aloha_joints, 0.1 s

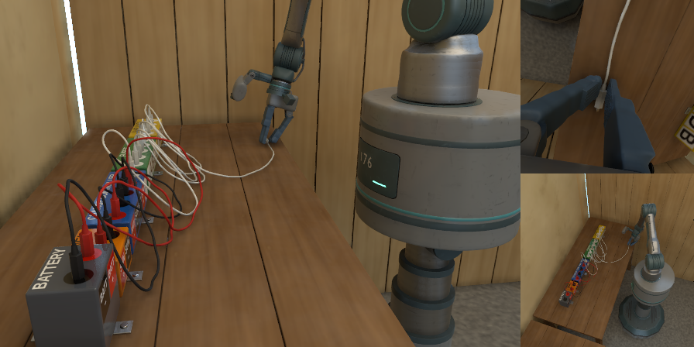R joints 77 54 106 45 28 -19, 226 -481 793, 32 9 -94, 94 -17 30, 11. Torso joints 229. Base. Camera 670 761 1160, -31 -89 -34, -94 33 0
[1.345, 0.939, 1.853, 0.781, 0.496, -0.334, 0.12, 0.229, 0.000, 0.000, 0.000]

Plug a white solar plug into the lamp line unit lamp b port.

[1.345, 0.953, 1.847, 0.768, 0.494, -0.320, 0.00, 0.229, 0.000, 0.000, 0.000]
